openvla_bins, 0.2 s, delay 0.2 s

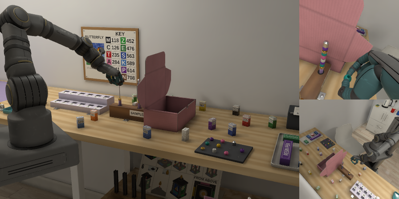R -135 -58 1387, 25 79 56, 79 17 -59, 4, tips 15 26 90, 16 48 91, 6 38 53. Base. Camera 498, -1 -96 -28

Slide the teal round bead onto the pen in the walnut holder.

128 117 144 130 104 120 0 128 128 128 128 128 128 128 128 128 128 128 128
